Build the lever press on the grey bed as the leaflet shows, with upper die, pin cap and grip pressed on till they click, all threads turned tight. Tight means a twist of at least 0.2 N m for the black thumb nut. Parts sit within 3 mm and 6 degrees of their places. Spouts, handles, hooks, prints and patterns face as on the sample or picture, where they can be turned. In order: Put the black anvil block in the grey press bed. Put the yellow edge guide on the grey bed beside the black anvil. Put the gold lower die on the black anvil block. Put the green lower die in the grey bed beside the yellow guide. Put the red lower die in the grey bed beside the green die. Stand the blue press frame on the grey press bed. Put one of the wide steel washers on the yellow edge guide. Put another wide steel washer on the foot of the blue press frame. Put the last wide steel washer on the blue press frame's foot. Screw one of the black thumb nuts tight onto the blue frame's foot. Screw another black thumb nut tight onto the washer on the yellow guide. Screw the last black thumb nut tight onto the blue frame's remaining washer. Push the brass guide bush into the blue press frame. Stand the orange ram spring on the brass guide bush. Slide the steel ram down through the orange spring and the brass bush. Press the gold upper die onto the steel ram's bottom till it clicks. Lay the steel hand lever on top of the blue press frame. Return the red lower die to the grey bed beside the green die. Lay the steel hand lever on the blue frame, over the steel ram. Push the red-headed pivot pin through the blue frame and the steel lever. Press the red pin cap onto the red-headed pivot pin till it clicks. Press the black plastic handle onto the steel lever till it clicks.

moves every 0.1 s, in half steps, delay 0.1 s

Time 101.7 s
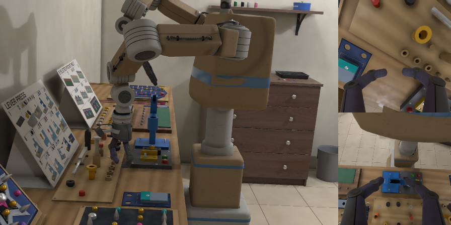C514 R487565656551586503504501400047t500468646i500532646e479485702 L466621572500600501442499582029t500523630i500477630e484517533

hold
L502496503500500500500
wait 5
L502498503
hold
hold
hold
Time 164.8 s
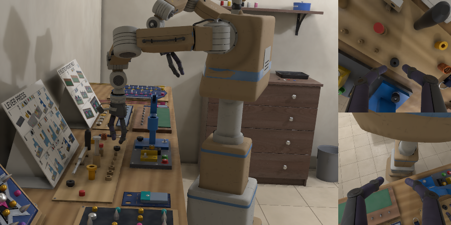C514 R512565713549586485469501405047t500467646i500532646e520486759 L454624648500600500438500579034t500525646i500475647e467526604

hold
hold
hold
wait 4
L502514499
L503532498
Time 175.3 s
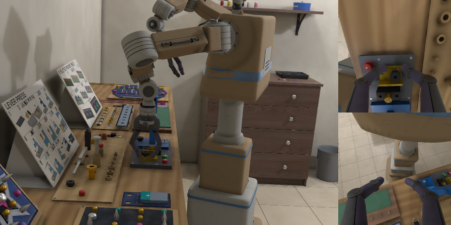C514 R512565713549586486469502405047t500467646i500532646e520486758 L488625614500600500400500497029t500524647i500478646e478528571

L487494551t500496499
L473496527t500487497i500498500
L476496501t500487497
L489496496t500495499
Lt500500501
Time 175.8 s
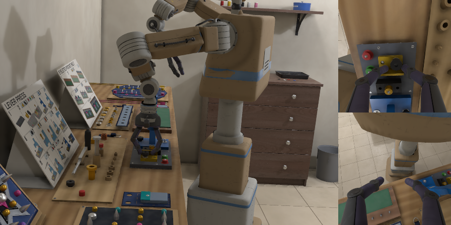C514 R512565714549586485469501405047t500467646i500532646e520486759 L484625621500600500400500497027t500521645i500478646e475528575

Lt500502501
hold
Lt500501500
L491498502t500501500
L470498504e497490505
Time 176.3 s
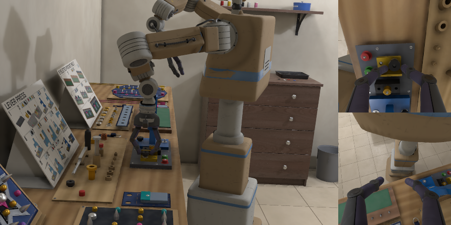C514 R512565714549586485469501405047t500467646i500532646e520486759 L483625620500600500400500497029t500523646i500477646e475528575

L464498490
L476496460
L515498448i500511499
L563500463i500518498
L576500506i500516497
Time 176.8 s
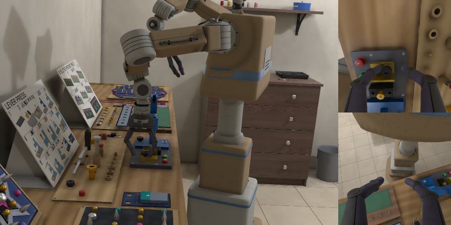C514 R512565714549586485469501405047t500467646i500532646e520486758 L480625615500600500400500497039t500523646i500468648e478526569

L550496547i500504499
L492496557i500499500
L443496547t500490498i500496501e481488530
L433496499t500488498e503480488
L458496454t500496499
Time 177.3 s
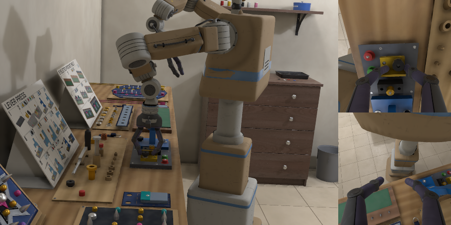C514 R512565714549586485469501405047t500467646i500532646e520486759 L481625622500600500400500497030t500524646i500477647e475527576

L510498439t500501500
L559500459t500502500i500515497
L573500506i500512497
L548498548i500503499
L493496556
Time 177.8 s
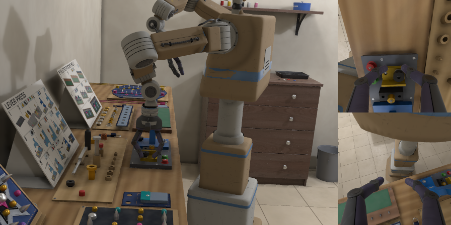C514 R512565713549586486469502405047t500467646i500532646e520486759 L488625615499600500400499497032t500528647i500479646e477529573

L443496545t500490499i500498501
L433496499t500488498e503482488
L460496455t500496499e523480451
L510498441t500500499i500506499
L560498460t500502500i500516497
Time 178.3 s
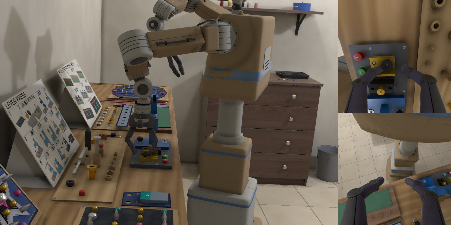C514 R513565714549586485469501405047t500467646i500532646e520486759 L479625617500600500400500497041t500522645i500464649e478526570

L575498505i500513498
L547496547i500503500
L493496556
L443496547t500490499i500498500
L433496499t500487498
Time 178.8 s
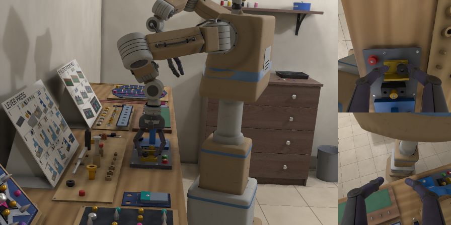C514 R512565713549586485469501405047t500467646i500532646e520486759 L485625620500600500400500497034t500529647i500479647e474528577

L460496455t500496500i500499500
L510498441t500501500
L559500461t500502500i500515497e519504470
L573500506i500512497e491508515
L550498547i500503499
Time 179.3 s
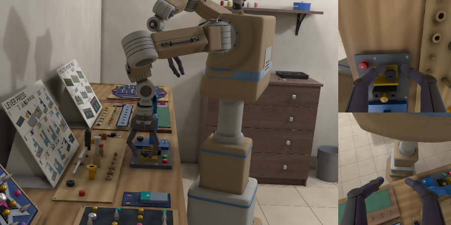C514 R512565713549586485469501405047t500467646i500532646e520486758 L486625613500600500400500497030t500523646i500477646e478528570

L493496556t500499500i500500501
L443496547t500491499i500498501
L433496499t500488498
L458496454t500496499
L498498443t500499500i500506499
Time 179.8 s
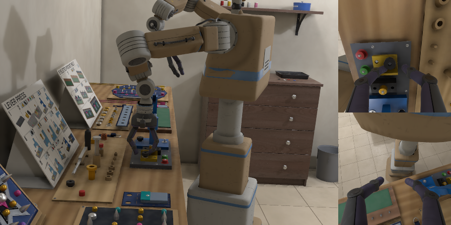C514 R512565714549586485469501405047t500467646i500532646e520486759 L479625621500600500400500497039t500522646i500467648e476527573

L528498468t500501500i500516497
L534498498i500515497
L525496509t500501500i500505499
Li500500501
Li500498501
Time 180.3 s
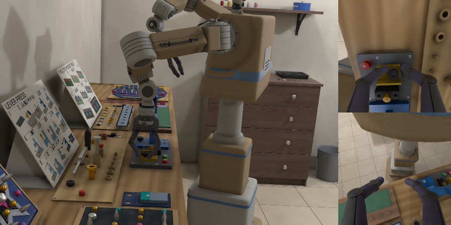C514 R512565713549586485469501405047t500467646i500532646e520486759 L483625615500600500400500497026t500523646i500480646e478527570

hold
Li500499500
L504498499
L516498498
L527498499
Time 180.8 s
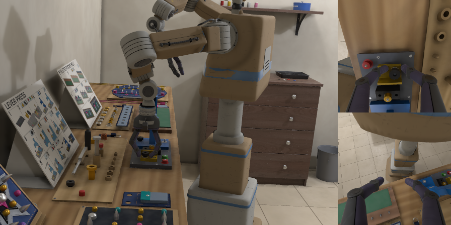C514 R512565713549586485469501405047t500467646i500532646e520486759 L484625615500600500400500497029t500523646i500478647e479527569

L521496524
L506496549e468502556
L477496549e472492548
L459498522t500493499
L465498474t500496499
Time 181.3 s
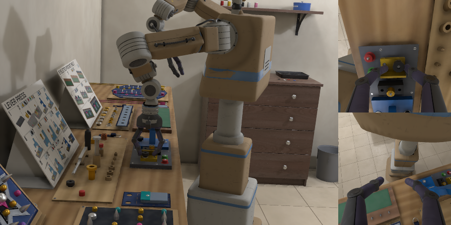C514 R512565714549586485469501405047t500467646i500532646e520486759 L483625621500600500400500497030t500525646i500478647e474527577

L492498445t500499500
L526498449
L548498483i500508498
L538498529i500503499
L512496557i500501500
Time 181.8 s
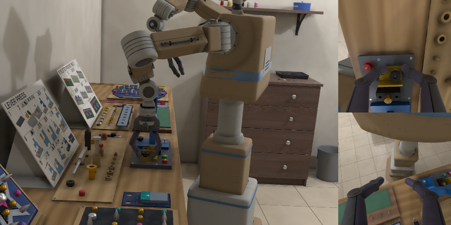C514 R512565713549586486469501405047t500467646i500532646e520486759 L486625614500600500400500497029t500523646i500477646e478528571

L478496553
L460498521
L466496473t500497499
L491496443
L524498450
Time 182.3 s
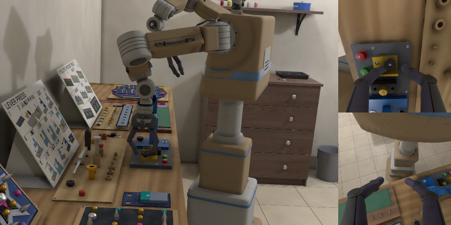C514 R512565714549586485469501405047t500467646i500532646e520486759 L481625618500600500400500497036t500523646i500470648e478527571

L547498486t500501500i500508498
L542498531i500503499e478508537
L515496557i500501500e463502563
L478496550t500498500
L458498518t500493499i500499500
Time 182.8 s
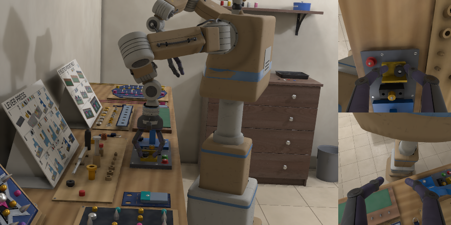C514 R512565713549586485469501405047t500467646i500532646e520486759 L486625620499600500400499497034t500529647i500478646e474528577

L465498472
L492498445t500499500
L526498452i500506499
L546498487i500508499
L539496530i500503500
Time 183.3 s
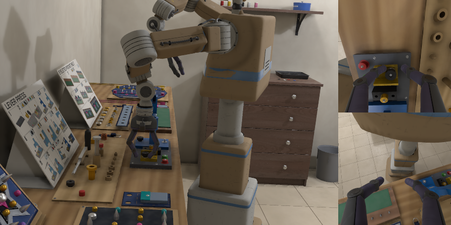C514 R512565713549586485469501405047t500467646i500532646e520486758 L484626613500600500400500497031t500523646i500476647e479527569

L515496557i500501500
L480496549
L460496521t500493498i500499500
L466496473e515486470
L492498445t500499500e528486448
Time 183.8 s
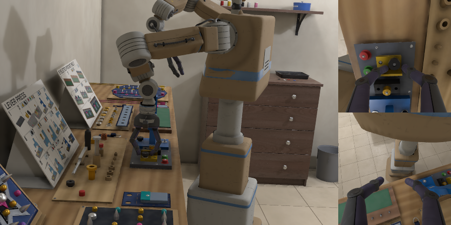C514 R512565714549586485469501405047t500467646i500532646e520486759 L481625621500600500400500497032t500523646i500475647e476527574

L524498450i500506499
L547498486t500501500i500508498
L542498531i500503499
L513498559
L477496551
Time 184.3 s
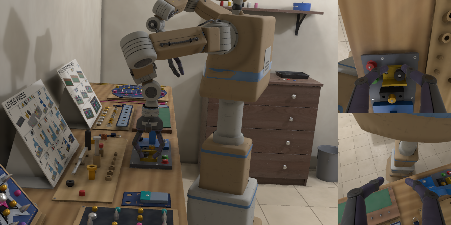C514 R512565713549586485469501405047t500467646i500532646e520486759 L487626616499600499400499497033t500528647i500478646e476528574

L459496522t500493499i500499501
L466496473
L492496445t500499500
L525498447i500506499
L546498484500496500500i500509498
